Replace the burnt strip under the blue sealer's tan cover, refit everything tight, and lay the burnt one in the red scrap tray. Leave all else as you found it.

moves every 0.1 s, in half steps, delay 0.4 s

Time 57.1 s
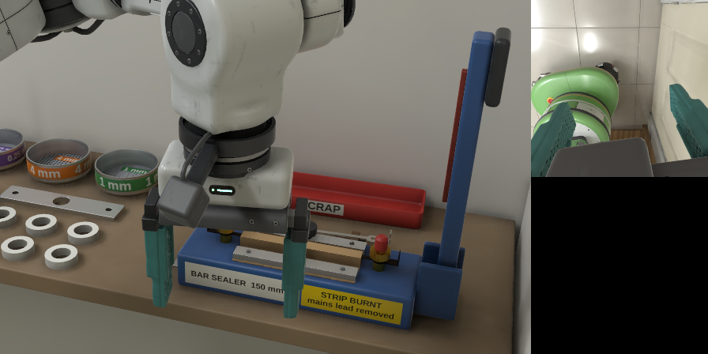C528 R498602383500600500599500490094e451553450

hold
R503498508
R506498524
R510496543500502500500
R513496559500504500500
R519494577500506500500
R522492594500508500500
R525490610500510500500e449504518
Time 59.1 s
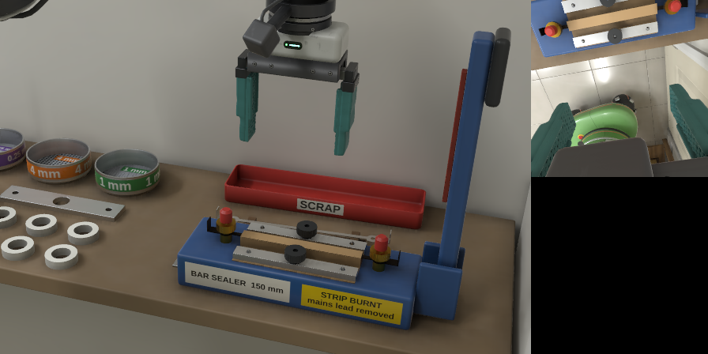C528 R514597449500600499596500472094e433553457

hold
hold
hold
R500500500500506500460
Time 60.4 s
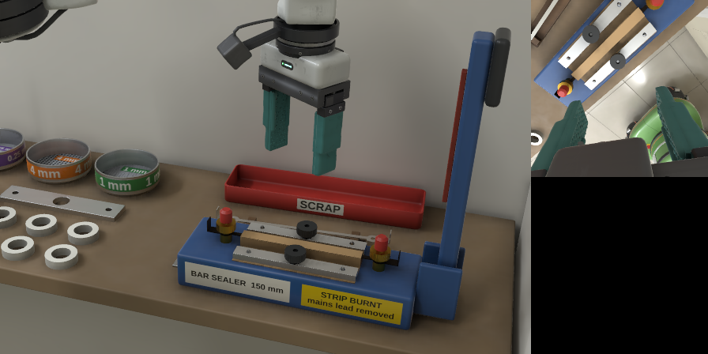C528 R516607456500600500558500418064e434559457

R500546500500610500500e500526502
R498552500500610500500e498528502
R500548500500610498500
R500560500500608500500
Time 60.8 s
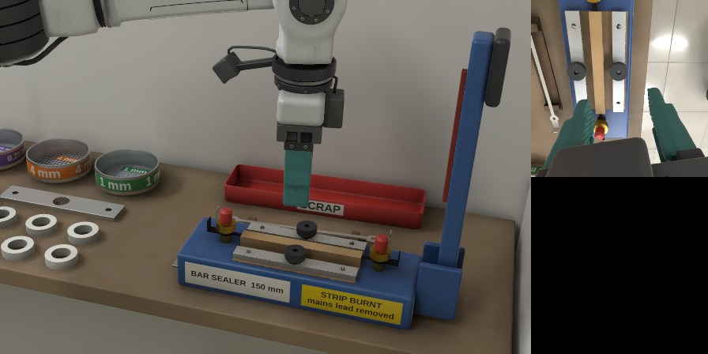C528 R516617456500600499481499402054e434566458

R500558500502600500500e500530498
R500550498502566500500e500520500
R500538500500530500500e498514500
R500520500500510500500
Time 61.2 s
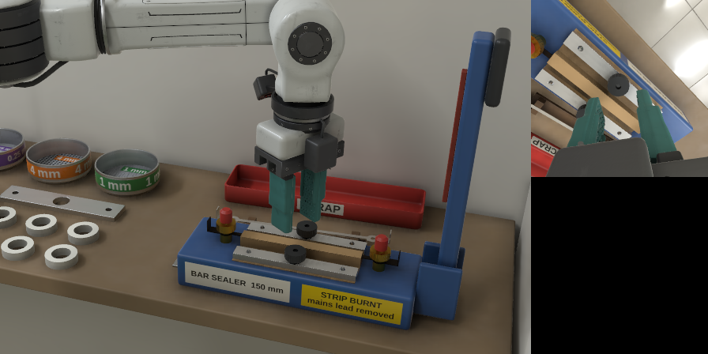C528 R516629456500600499416499446034e434571458

hold
hold
R500500500
R500500500
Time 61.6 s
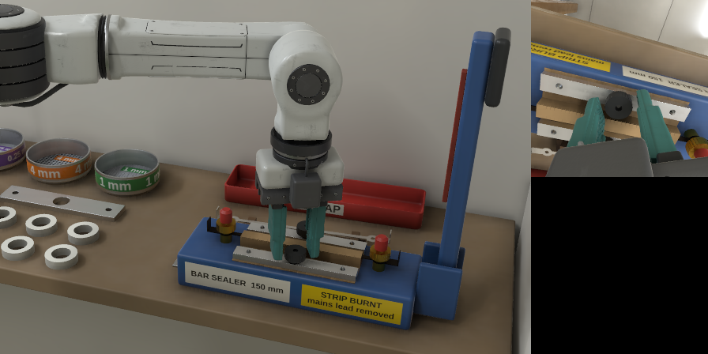C528 R516639456499600500401499484034e434577458

R500500500500500500495
R502500500
R502500500500500500480
hold
R500500500
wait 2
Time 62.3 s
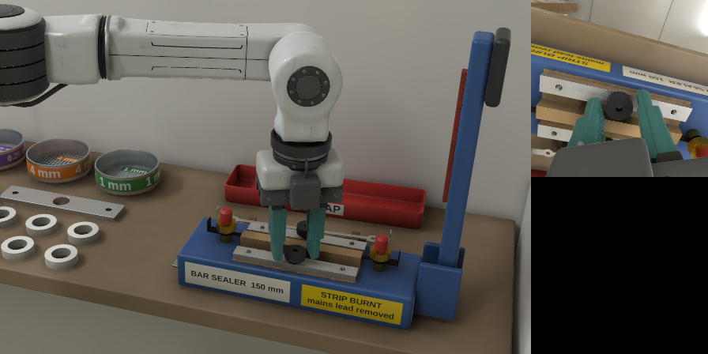C528 R516639456499600500401499485034e434577458

hold
hold
hold
R500500500500490498500
R500500500500474498500
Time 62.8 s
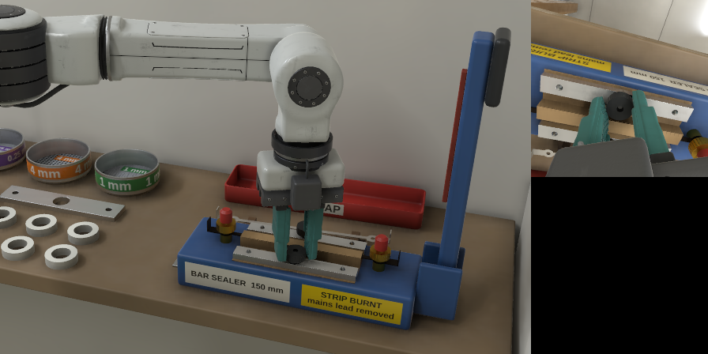C528 R516639456499600500401499485025e434577458

R500500500500448500500
R500498500500418500500e500502500
R500498500500398500500
R500498500500392500500e498500500
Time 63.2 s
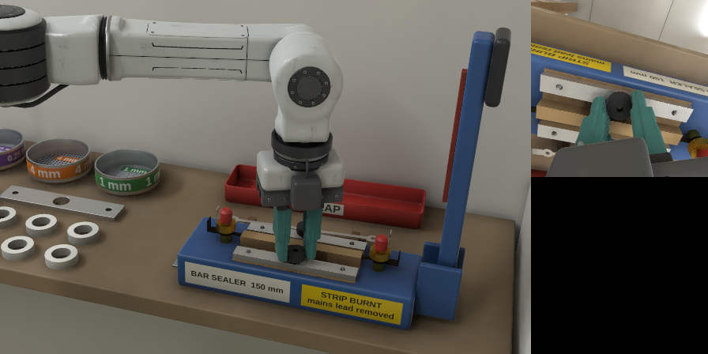C528 R516639456500600500402500482024e434577458

R500498500500390500500
R500498502500390500500
R500498502502390500500e500502500
R502498502502390500500
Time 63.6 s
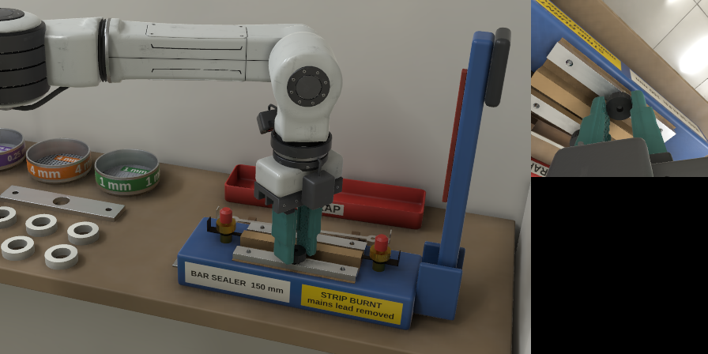C528 R516639456500600500425500434024e434578458

R502498502502390500500e500498500
R502498502502390500500
R500498502502390500500
R500498502502390500500e500500500
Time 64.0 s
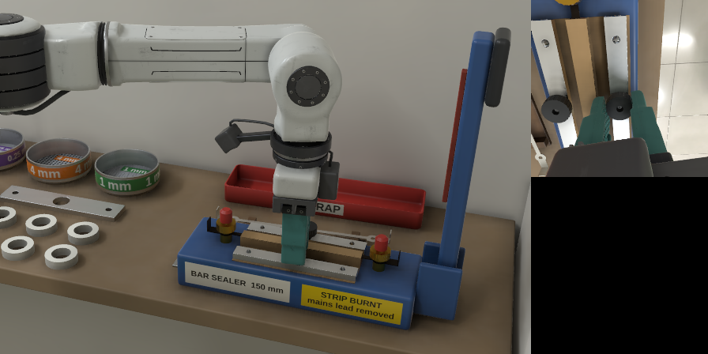C528 R516639456500600500495500400024e434579458

R500498502502390500500
R500498504502390500500
R500498504502390500500e500502500
R500498504502390500500
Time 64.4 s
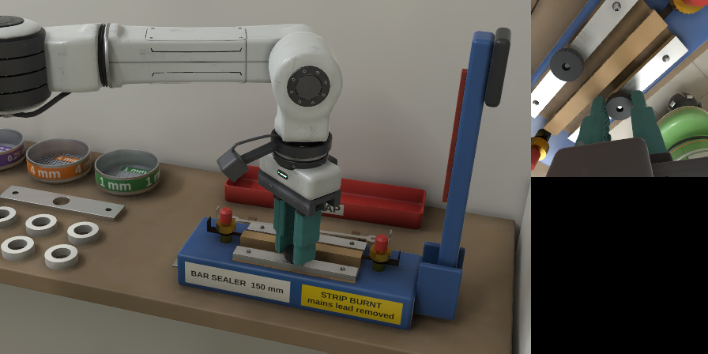C528 R516639456500600500569500427024e434580458

R500498504502390500500
R500498502502390500500e500502500
R500498502502390500500
R498498502500390500500
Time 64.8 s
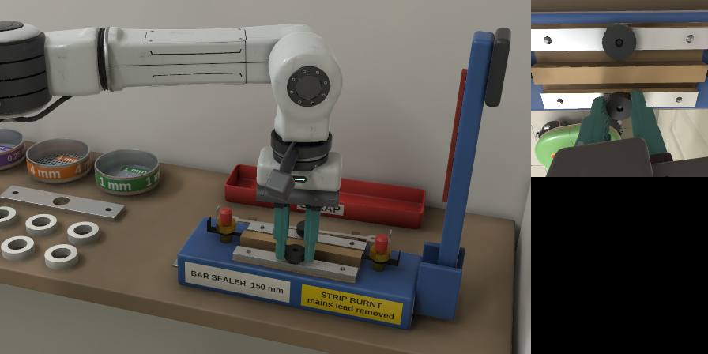C528 R516639456500600500600500499024e434581457

R498498502500414500500
R498498502500458500500
R498498502500488500500
hold
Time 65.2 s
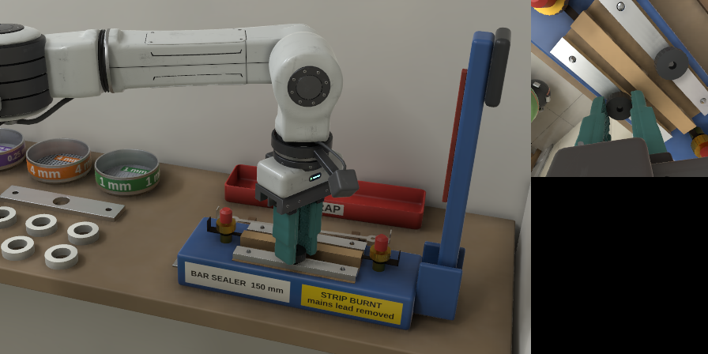C528 R516639456500600500570500571024e434582457

hold
R500500500500500500500
hold
hold
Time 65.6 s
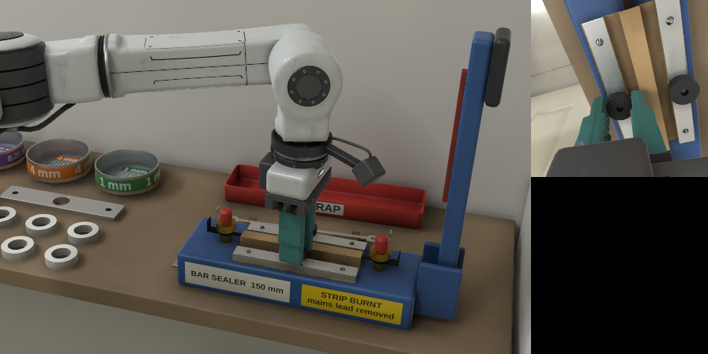C528 R516639456500600500537500593024e434584457

hold
R498498502500504500510
R498498502500514502506
R498498502500550502500
R498498502500588500500e498488502
R500500500500608500500
R500500500500614500500
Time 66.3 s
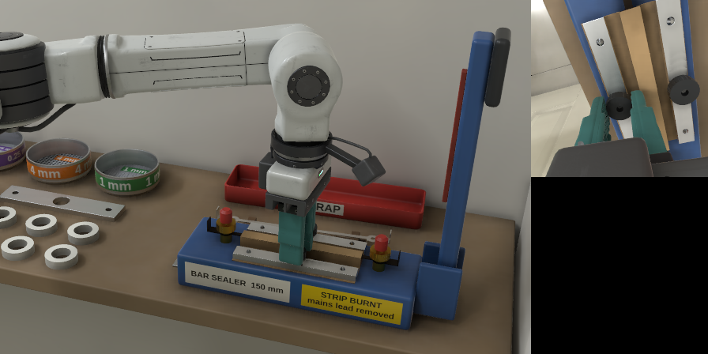C528 R516639456500600500538500593024e434584457

R500500498500614500500e500496500
R500498498500614500500
R500500500500614500500e500488502
R500502500500612500500
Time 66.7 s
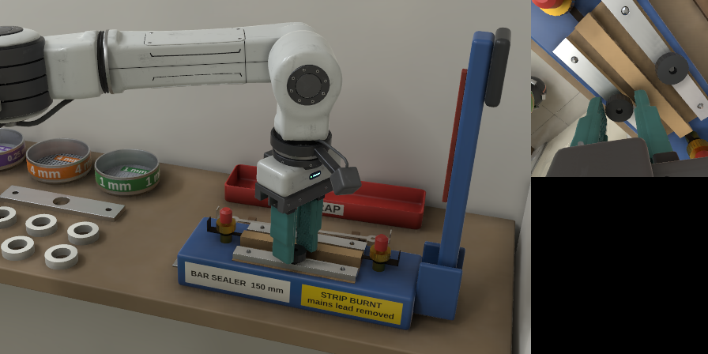C528 R516639457500600500580500560030e434582457

R500498500500612500500
R500498498500614500500e500494500
R500500500500614502500
R500500500500612502500e502492500
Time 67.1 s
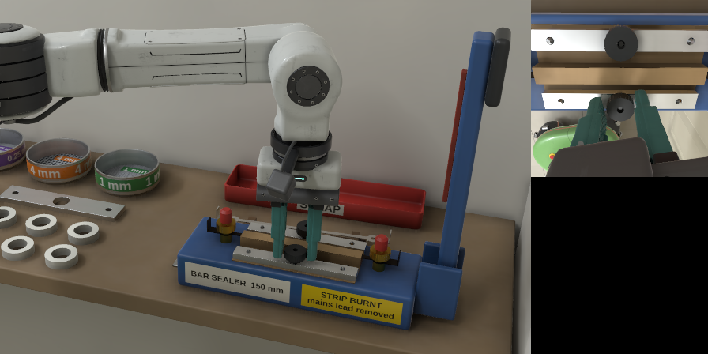C528 R516639456500600500598500480030e434581458

R500500500500612500500
R500498500500614500500e498494500
R500500500500614500500
R500500498500612500500e500492502
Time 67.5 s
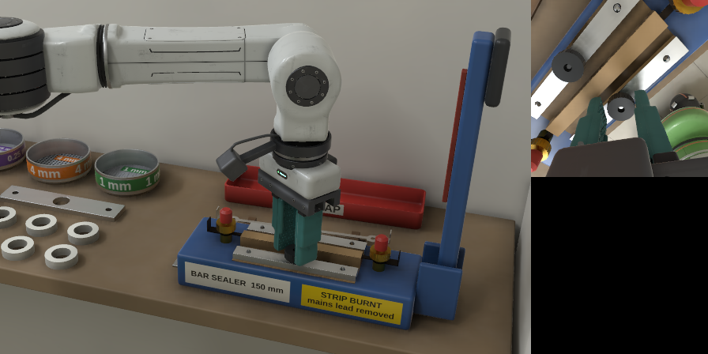C528 R516639456500600500552500414030e434580458

R500502500500612500500
R500498500500614500500e500496500
R500496500500614500500
R500500500500606500490
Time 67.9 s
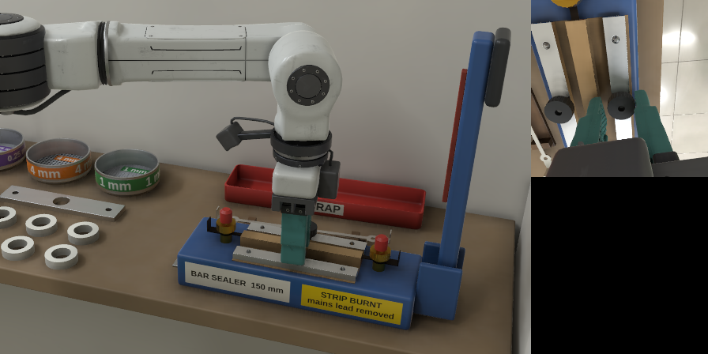C528 R516639456500600500472500404030e434579458

R500502500500564500500e498498500
R500498500500514500500
R500498498500456500500
R500500498500410500500e502504500
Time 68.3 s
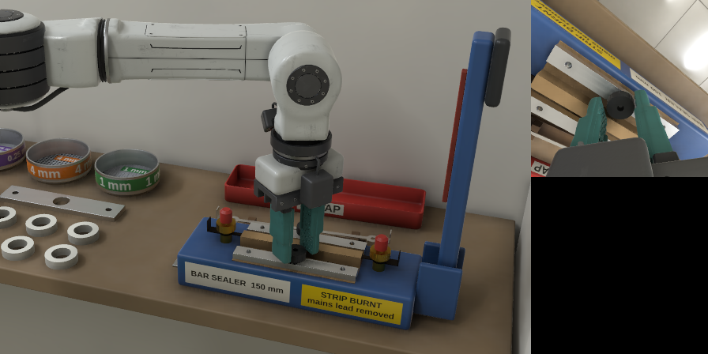C528 R516639456500600500410500456030e434578458

R500498500500390500500
R500498500500388500500e498502500
R502498500500386500500
R502498500500386500500e502500500
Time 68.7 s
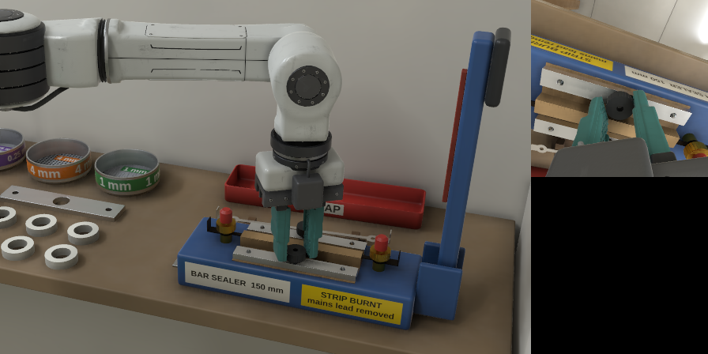C528 R516639456500600500405500470025e434578458

R502498500500386500500
R502498502502386498500e500502500
R502498502502386498500
R502498502502386498500e500502500
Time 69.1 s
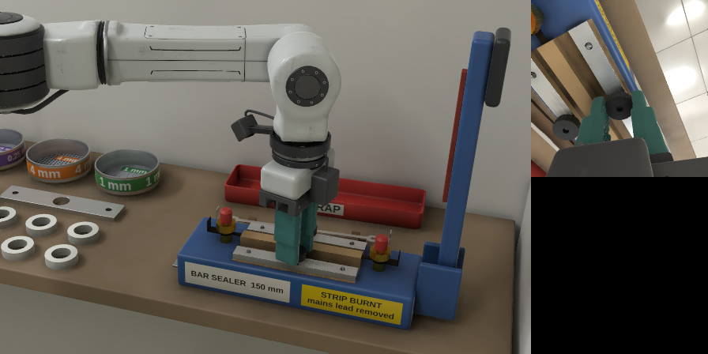C528 R516639456500600500457500410025e434579458

R502498502500386500500
R500498502500388500500e502502500
R500498502500388500500
R500498502502386500500
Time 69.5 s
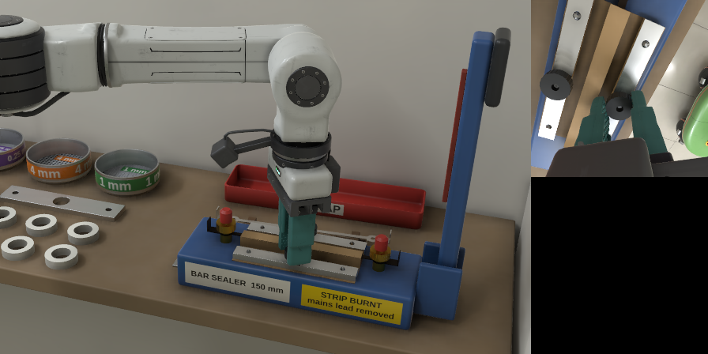C528 R516639456500600500537500407024e434580458

R500498502502386500500e500502500
R500498502502386500500
R500498502502386500500
R500498502502386500500e500508498
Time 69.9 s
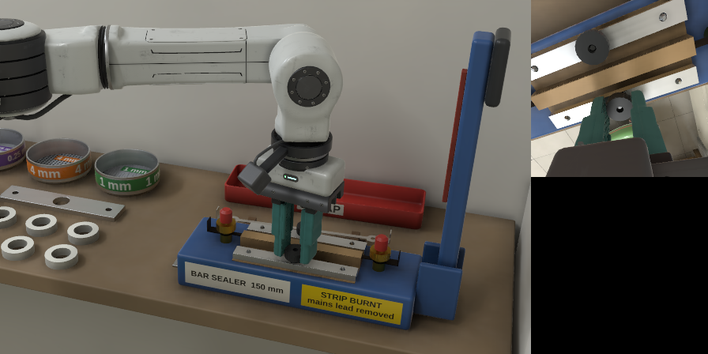C528 R516639456499600500593500464024e434581458

R500498502500386500500
R498498502500394500500e498502500
R498498502502434500500
R498498502502474500500
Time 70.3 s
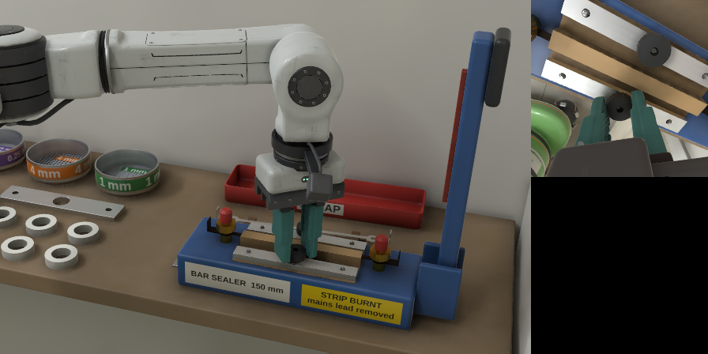C528 R516639456499600500589500545024e434583457

hold
hold
R498498502500504500510
R498498502500512500506
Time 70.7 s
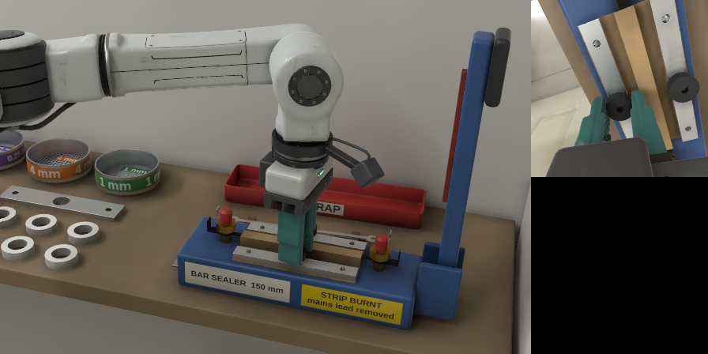C528 R516639456499600500540500592024e434584457

R498498502500550500500
R500498500500590500500
R500500500500610500500e500492500
R500500500500614500500
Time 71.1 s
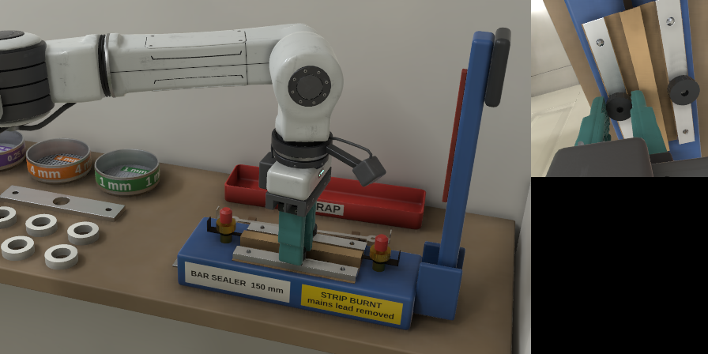C528 R516639456500600500538500593024e434584457

R500500500500614500500e500486502
R500502498500614500500
R500498498500612500500
R500498500500612500500e500494500
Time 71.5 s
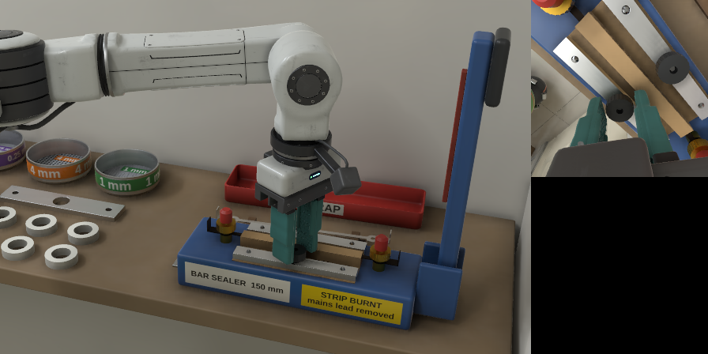C528 R516639456500600500580500560030e434583457

R500500500500614500500
R500500500500614500500e500488502
R500500500500612500500
R500498500500612500500
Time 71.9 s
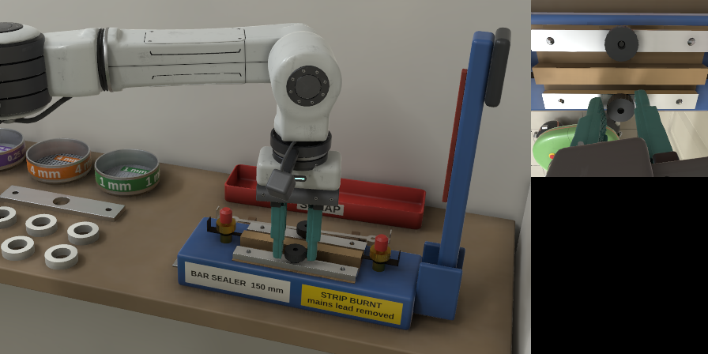C528 R516639456500600500598500481030e434582458

R500498500500614500500e500492500
R500500500500614500500
R500500500500612500500
R500502498500612500500e502498500
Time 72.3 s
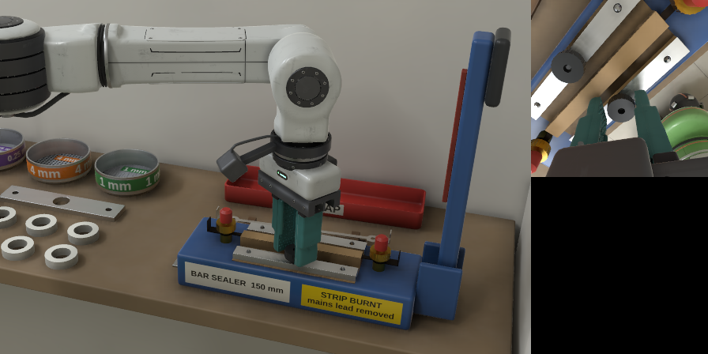C528 R516639456500600500552500415030e434580458

R500498498500614500500
R500498500500614500500e502492500
R500500500500614500500
R500498500500606500490
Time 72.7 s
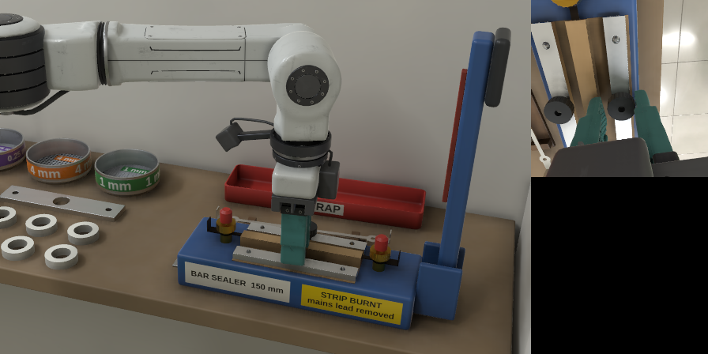C528 R516639457500600500472500404030e434580458

R500500498500564500500
R500500500500514500500e500496500
R500500500500456500500
R500498500500410500500e500500500
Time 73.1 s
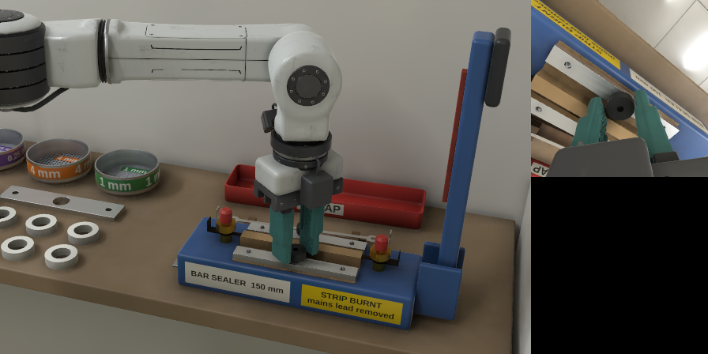C528 R516639456500600500410500456030e434578458

R500498500500390500500
R500498500500388500500e500502500
R502498500502386500495
R502498500502386500500e500502500
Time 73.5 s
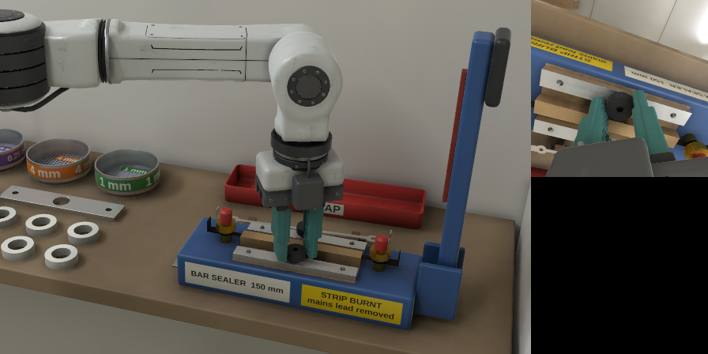C528 R516639456500600500405500470026e434578458

R502498500500386500500
R502498502500386498500e500502500
R502498502502388498500
R502498502502388500500e500502500
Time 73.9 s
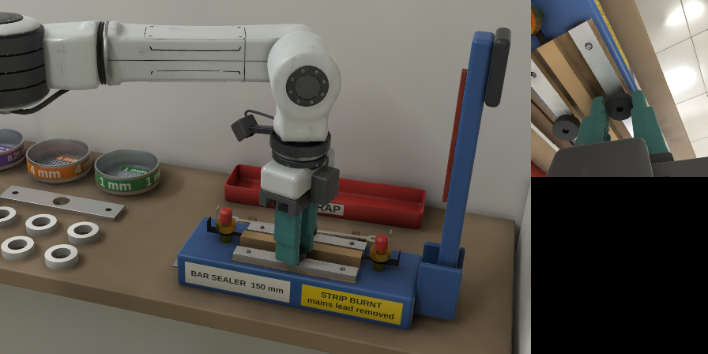C528 R516639456500600500457500410025e434579458

R502498504502386500500
R502498504502386500500e500502500
R502498504502386500500
R500498504502386500500e500502500
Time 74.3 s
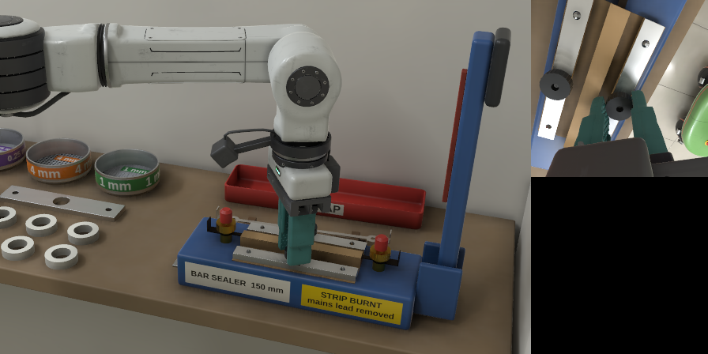C528 R516639456500600500537500407025e434580458

R500498504502386500500
R500498504502386500500e500502500
R500498504502386500500
R498498504502386500500
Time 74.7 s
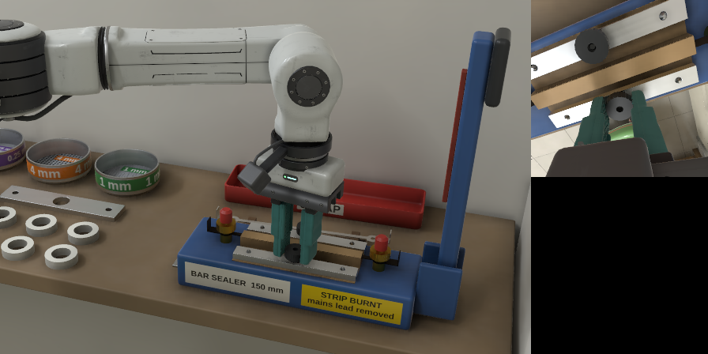C528 R516639456499600499593500464025e434581457

R498498504502386500500e498502500
R498498504502394502500
R498498504502432502500
hold
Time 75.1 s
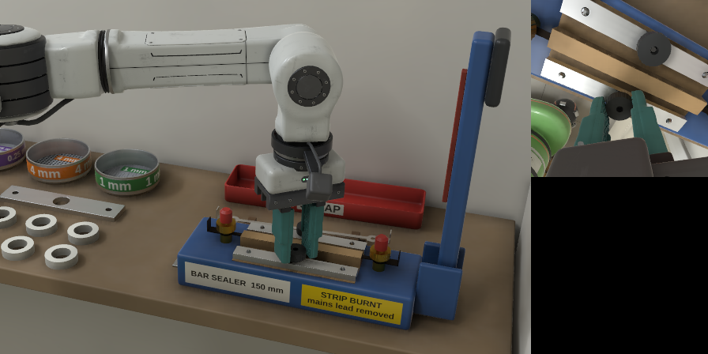C528 R516639456500600499589500545025e434582457

hold
hold
R500500500500500500500
hold
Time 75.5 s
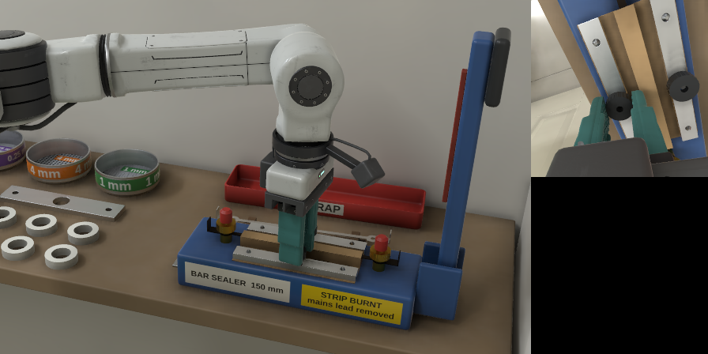C528 R517639456500600500539500592025e434584457

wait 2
R498498502500502500510
R496498502500512500506
R496498502502550500500
R498498502500590500500e498488502
R500500500500610500500
R500500500500612500500
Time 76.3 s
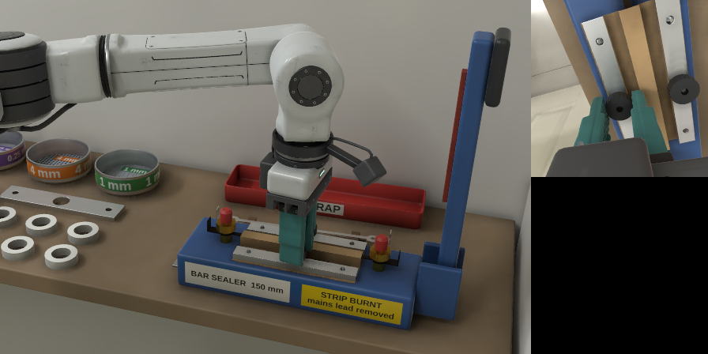C528 R517639456500600500539500592025e434584457

R500500498500612500500e500494500
R500500500500614500500
R500500500500614500500e500488502
R500500500500612500500
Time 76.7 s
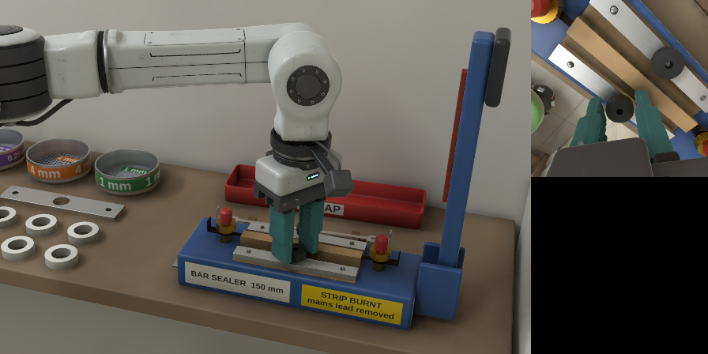C528 R516639456500600500586500551031e434582457

R500498500500612502500
R500498500500614500500e502494500
R500500498500614500500
R500498500500614500500
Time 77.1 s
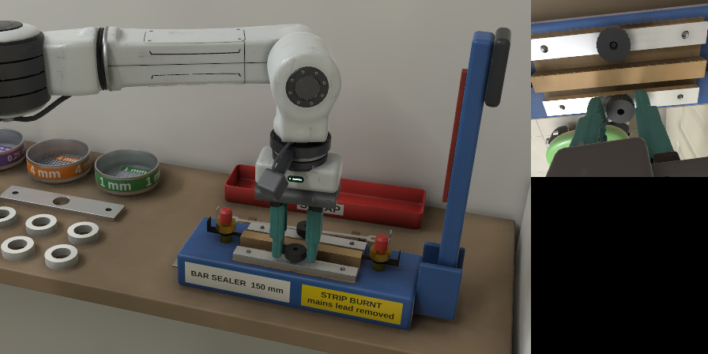C528 R516639457500600500596500471031e434581458

R500500500500612500500e502496500
R500500500500612500500
R500500500500614500500e500492500
R500502498500614500500
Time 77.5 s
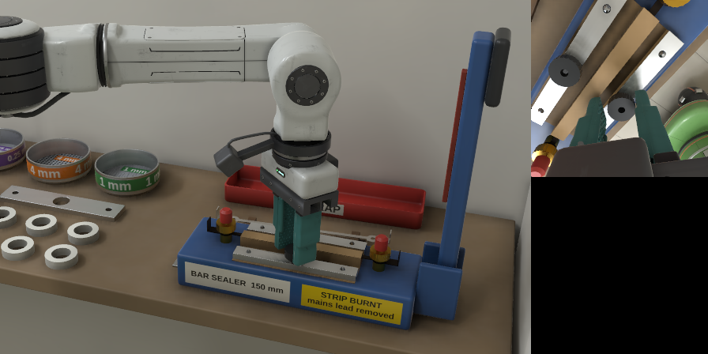C528 R516639456500600500543500410031e434580458

R500498500500612500500e500492502
R500500500500612500500
R500498500500614500500e500496500
R500496498500606500489
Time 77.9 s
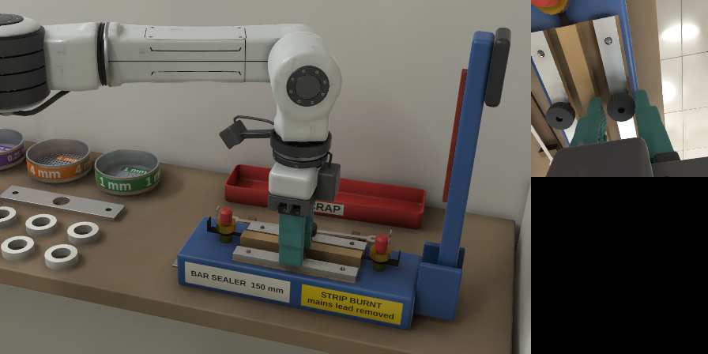C528 R516639457500600500462500407031e434579458

R500500500500564500500
R500502500500514500500
R500498500500456500500e498498500
R500498500500412500500
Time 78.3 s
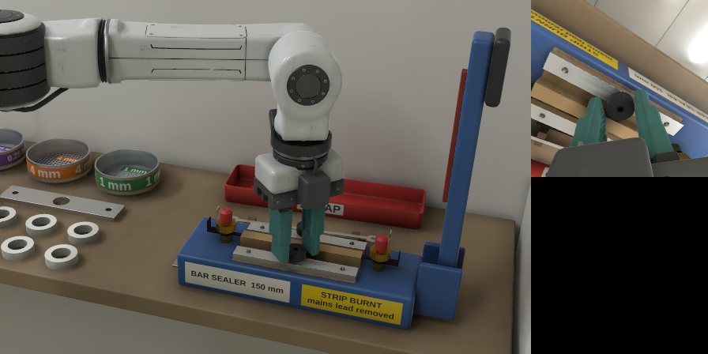C528 R516639456500600500406500465031e434578458

R500498500500390500500e500502500
R500498500502386500500
R502498500502386500500e500502500
R502498500500386500500
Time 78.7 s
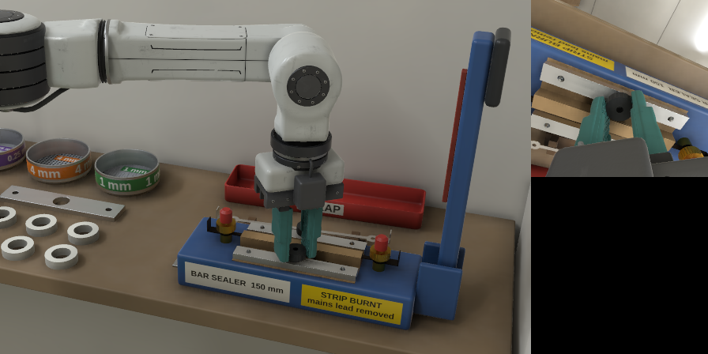C528 R516639456500600500408500461024e434578458

R502498500500386500500e500500500
R502498502500388500500
R502498502502388500500e500498500
R502498502502386500500
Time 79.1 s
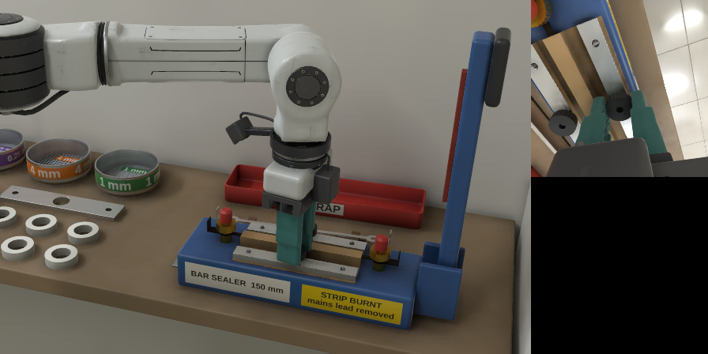C528 R516639456500600500466500406024e434579458

R502498502502386498500
R502498504502386498500e500500500
R502498504502386500500
R500498504502386500500
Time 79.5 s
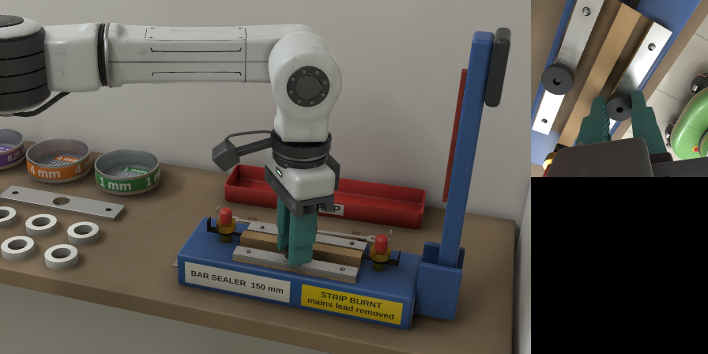C528 R516639456499600500546500411024e434580458

R500498504502386500500e500504500
R500498504502386500500
R500498504502386500500
R500498504502386500500e500506498
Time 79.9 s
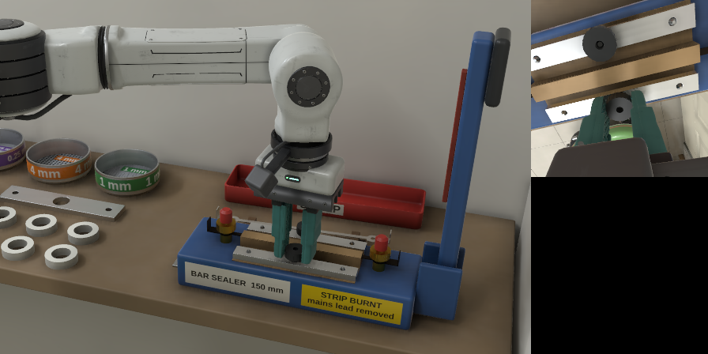C528 R516639456500600500597500475024e434581458

R498498504502388500500
R498498504502394500500e500502500
R498498504500432502500
R498498502500474502500
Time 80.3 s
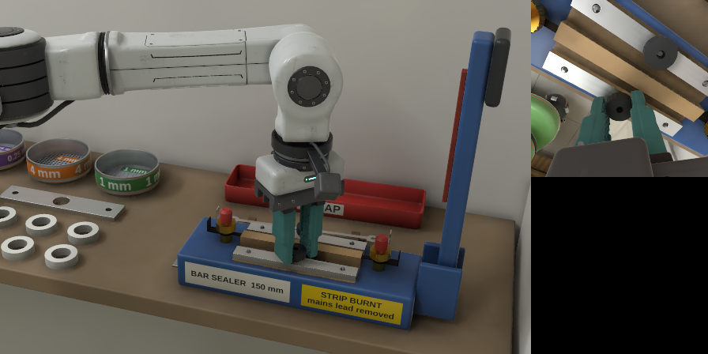C528 R516639456500600500584500554024e434583457

hold
hold
R496498502502502500510
R496498502500512500506
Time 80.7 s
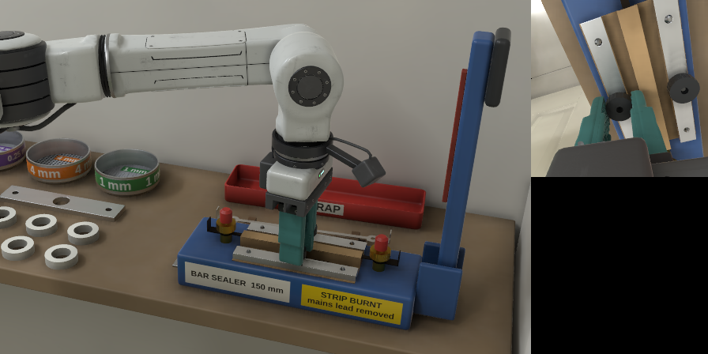C528 R517639456500600500538500593024e434584457

R496498502500550502500
R498498502502590502500e500492500
R498498502502612500500
R500500500500614500500e500488502
R498502500500614502500
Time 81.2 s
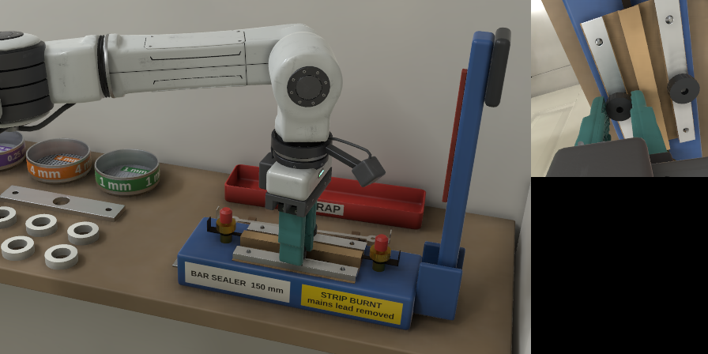C528 R517639456500600500540500592024e434584457

R500498500500614502500
R500498500500614500500e500488502
R500500500500612500500
R500500500500612500500
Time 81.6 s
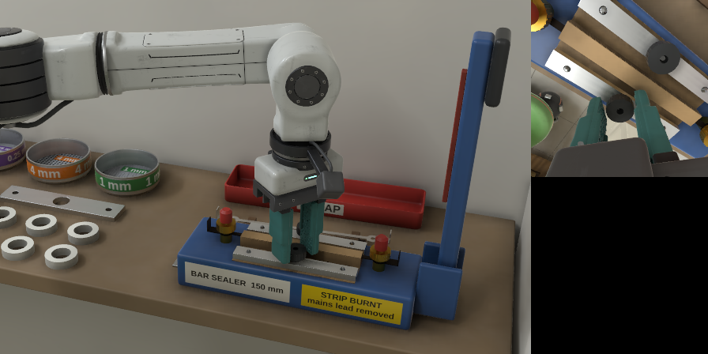C528 R516639456500600500591500542030e434582457

R500498498498612500500e502494500
R500500500500614502500
R500500500500614500500
R500502500500614500500e500496500
